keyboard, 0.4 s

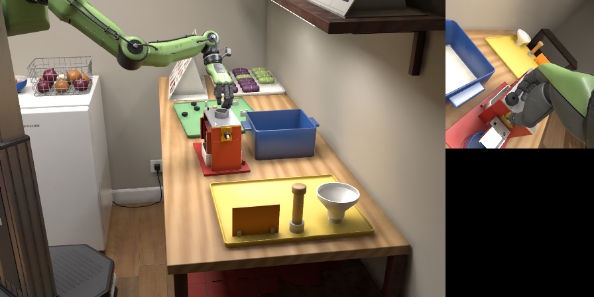R -4 568 1678, -6 100 -6, 45 -3 -89, 34, tips 15 22 124, 24 73 126, 6 70 125, -10 40 66. Base. Camera 763, 0 40 91, 100 1 0

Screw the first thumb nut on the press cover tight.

> d13 w3 k1 q8 j1 index 0 1 0 middle 0 1 0
